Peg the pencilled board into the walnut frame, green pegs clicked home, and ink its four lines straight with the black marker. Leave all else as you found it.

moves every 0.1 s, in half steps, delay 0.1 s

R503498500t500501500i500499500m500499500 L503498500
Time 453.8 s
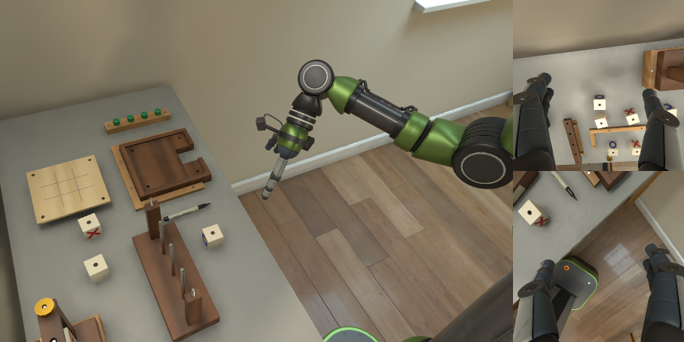C548 R532670406473596503513500599126t500425646i512574647m488574647e622614377 L488659225486599492471503596126t500575645i512426647m488426647e558619274

R504492502503498503500t500509500i500491500m500491500 L505478509494500508500
R506482503508494509500t500512500i500488500m500488500 L509448524489502521500
R508468503514490515500t500511500i500489500m500489500 L511414547481506535500
R513456505518488519500t500510499i500490499m500490499 L513388570476510547500
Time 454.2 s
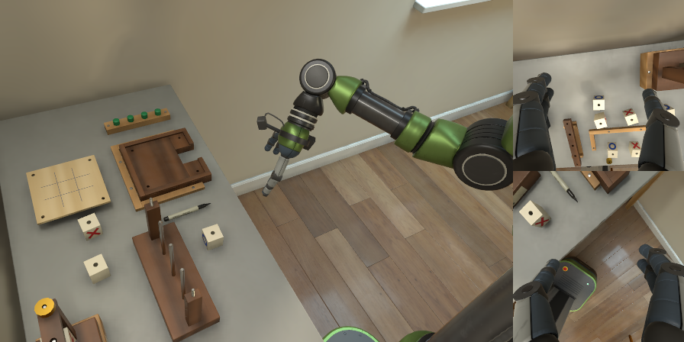C548 R532669406471596505511498599111t500435646i512563647m488563647e623614376 L488654227480597489471505596126t500575645i512426647m488426647e560619276

R515446505525484523500t500511500i500489500m500489500 L511378591474516552500
R517436506529480528500t500511500i500489500m500489500 L505382608479522550500
R520428509534478531500t500512500i500488500m500488500 L499400622485530542500
R521422511536478532500t500511500i500489500m500489500 L492418631490536536500
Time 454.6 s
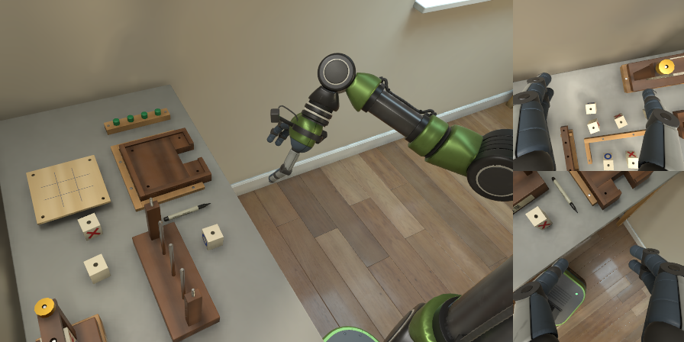C548 R533660408458589515503485599086t500448646i512551647m488551647e629616372 L488636241454586480478511597126t500575645i512426647m488426647e573620289

R522422512536478529500t500511500i500489500m500489500 L490436641495542530500
R524426513535480528500t500511500i500488500m500488500 L491450651499548525500
R526430516533482524500t500512500i500489500m500489500 L494462654501550521500
R528432518532484522500t500505499i500496499m500496499 L497474651505552517500
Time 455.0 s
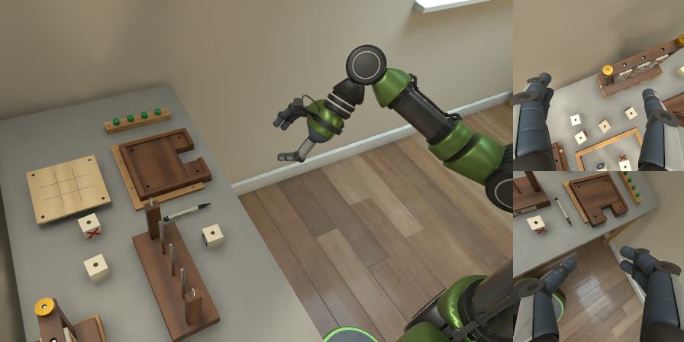C548 R536648410441577525495466594058t500461646i512537647m488537647e638618368 L486625264437577489499513599126t500575645i512426647m488426647e584618296

R532434522532484519500t500514497i500489498m500489498 L501482653505552514500
R536434527533484518500t500504499i500497499m500497499 L507490656508556512500
R539440529536484515500t500512498i500490499m500490499 L515494659510558510500
R541446532536486512500t500496501i500502501m500502501 L522498661511560509500
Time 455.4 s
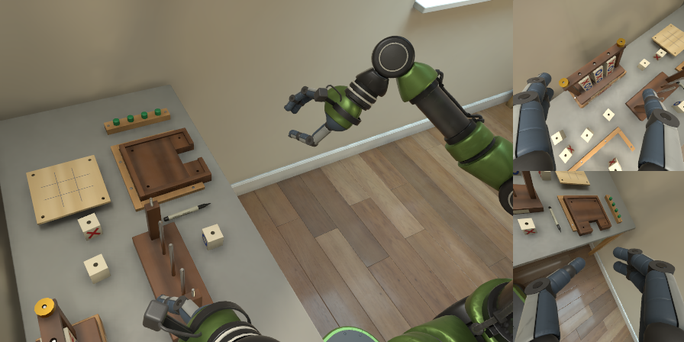C548 R541637414431565532492449586040t500472644i512529646m488529646e644619364 L485622290431572511526511596126t500575645i512426647m488426647e592617295

R544454535535486511500 L532502657510558507500
R548460540535486508500 L539504650511556506500
R554468543534486504500t500497501 L549506646510556505500
R555478544533486500500 L558506646511558503500
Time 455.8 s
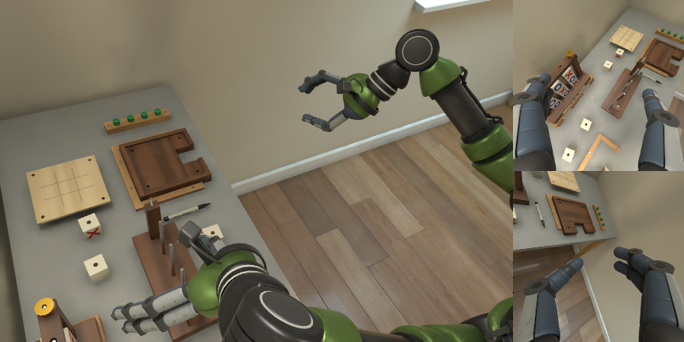C548 R548629421424553538489433573044t500469645i512530646m488530646e648620361 L490622315435568535554509584126t500575645i512426647m488426647e596616289

R558486547533488497500 L566506646511560503500
R557494548530488494500 L576506645513560502500
R558496550530488491500 L583508638513558502500
R558500550529488490500 L588506629513556502500
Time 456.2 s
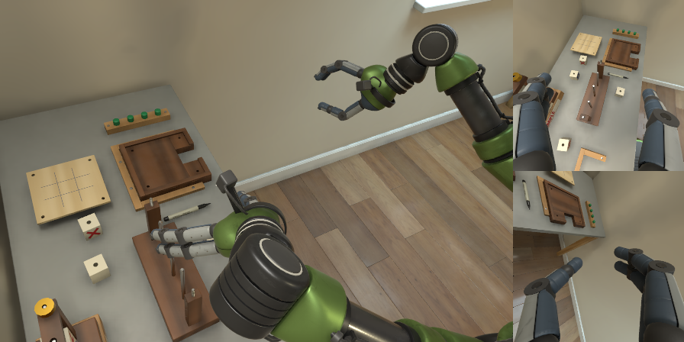C548 R557627429422548541483421559046t500468646i512531646m488531646e651620359 L501623340449564558578506563126t500575645i512426647m488426647e595616281

R558500550529488490500 L595506622511556500500
R557500548527488488500 L603506618513556499500
R557498548527488488500 L612506617513556499500
R558498550527486485500 L618504614514556498500
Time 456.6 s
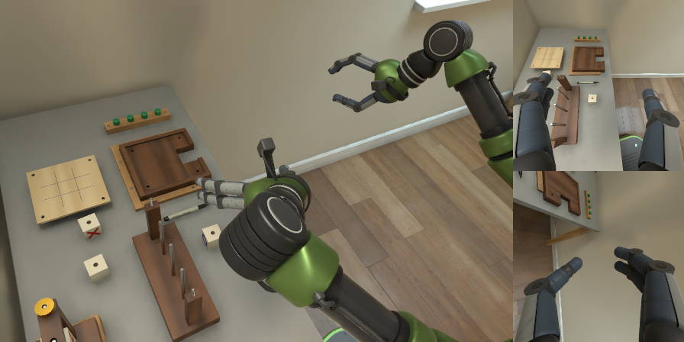C548 R566627437422546542474414545046t500468646i512531646m488531646e652620358 L516624360469559574593503537126t500575645i512426647m488426647e591617275

R557498548526486484500 L625504610514556498500
R552498544525486485500 L628502604514554498500
R544498535520488486500 L617502593513548499500
R535500528517490489500 L600502574511540498500
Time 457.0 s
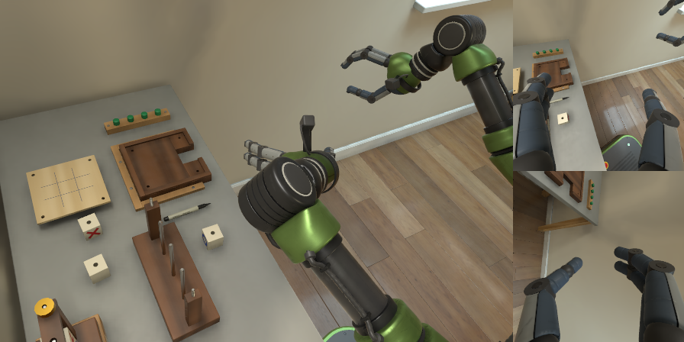C548 R574627445422546542464412530046t500468646i512531646m488531646e652620358 L536624378493554584600501508126t500575645i512426647m488426647e583618273

R525498518512494492500 L569502550507528499500
L539500527504518499500
L518500510
hold
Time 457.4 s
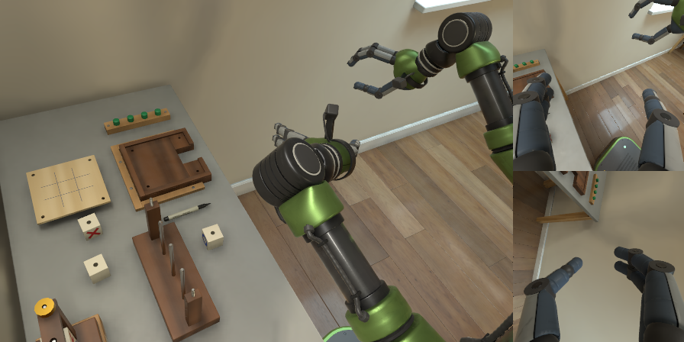C548 R578627448422547542459412523046t500468646i512531646m488531646e651620359 L547624387506550586600501493126t500575645i512426647m488426647e578619274

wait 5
R500498497
hold
hold
hold
B500498502
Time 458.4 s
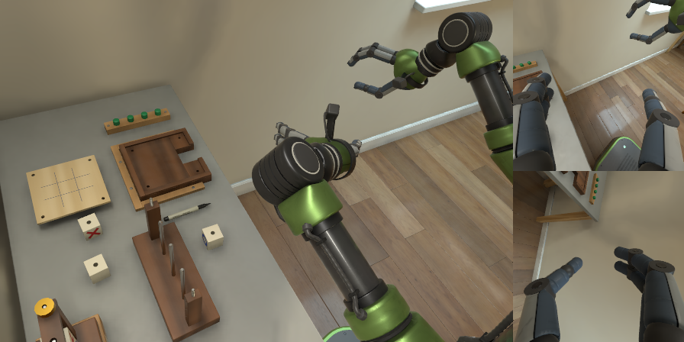C548 R578627448423547543459412523046t500468646i512531646m488531646e651620359 L548624387507550586600500491126t500575645i512426647m488426647e577619275

B501494507
B503489515
L503498500 B505483523
B506477530
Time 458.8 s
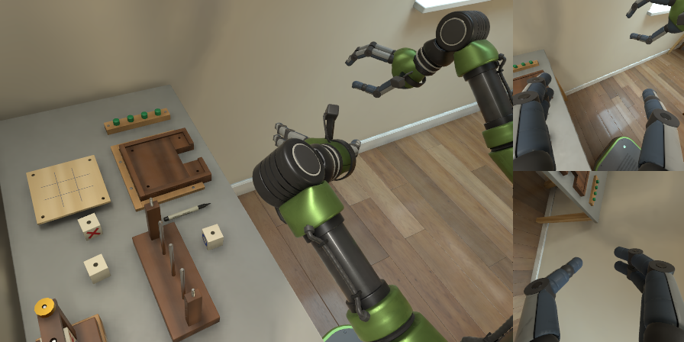C548 R576626448422547541458412522046t500468646i512531646m488531646e652620362 L547624387505550587600500494126t500575645i512426647m488426647e580619276

B507472537
B508467544
B510463550
B512458556
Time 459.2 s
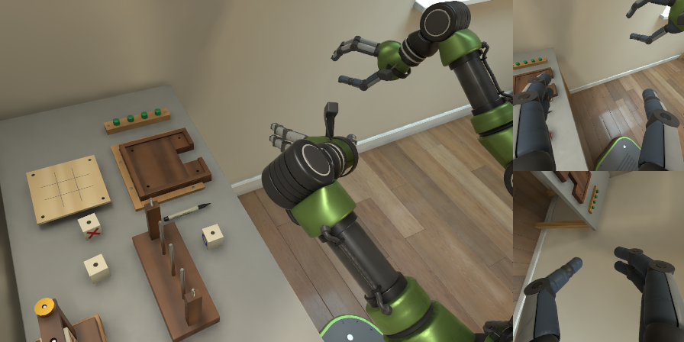C548 R567627453418547532456412517046t500468646i512531646m488531646e652620375 L545624388496550587600500505126t500575645i512426647m488426647e590619281

B513454561
B514451566
B515448570
B516445574
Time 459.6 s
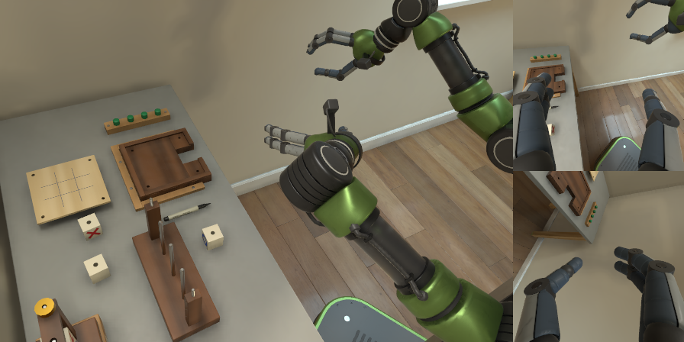C548 R552626458413547516454412509046t500468646i512531646m488531646e650620396 L542624390480550584597500523126t500575645i512426647m488426647e606619293

B517443577
B518441580
B519440581
B519439582
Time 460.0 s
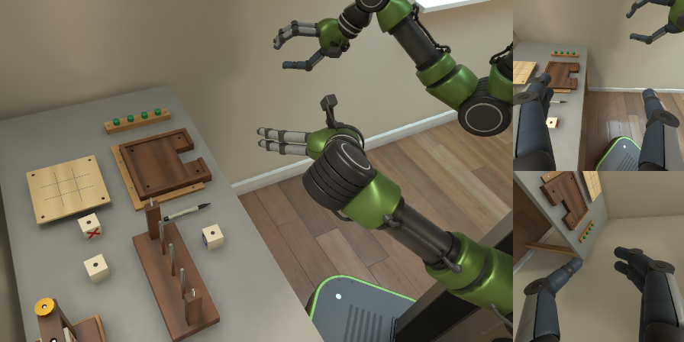C548 R532626460412547496453412498046t500468646i512531646m488531646e641620423 L538624392461550577589501545126t500575645i512426647m488426647e622619312

R500500500 B519439583
B518439583
B518440581
L501500499 B518442579
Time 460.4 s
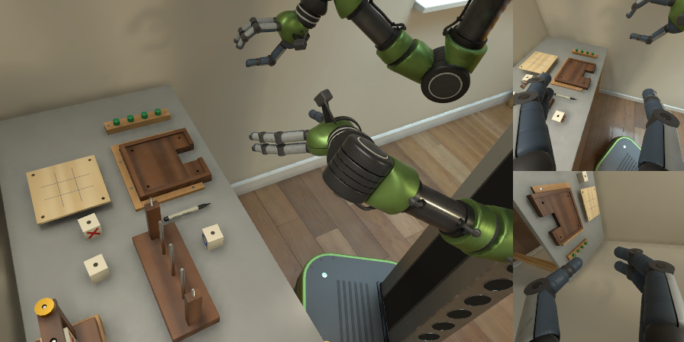C548 R509627457416547473455412486046t500468646i512531646m488531646e624620448 L533624393442550565575501566126t500575645i512426647m488426647e634619336

B517444577
B516445574
B515448570
B514451565
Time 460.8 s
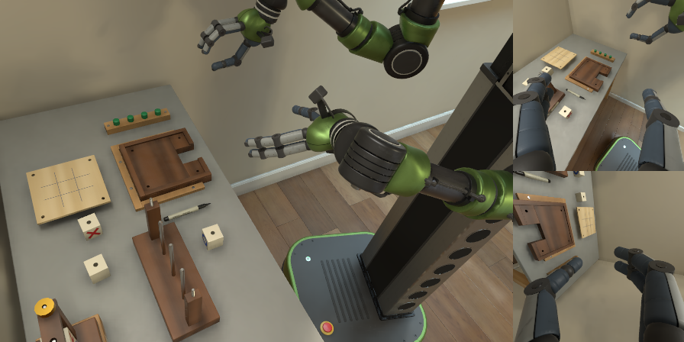C548 R490627449424547454460412476046t500468646i512531646m488531646e604620467 L528624392429550549557501582126t500575645i512426647m488426647e640619361

B513455560
B511459555
B510464549
B508468543
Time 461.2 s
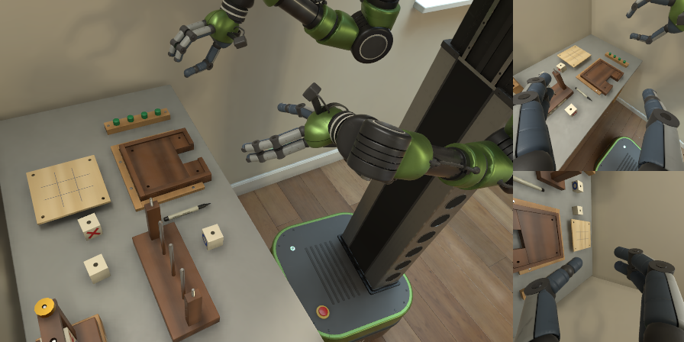C548 R476627439434547441465412469046t500468646i512531646m488531646e585620479 L524624391421550535541501591126t500575645i512426647m488426647e640619381

B507473536
B505478529
B504484522
B503489515
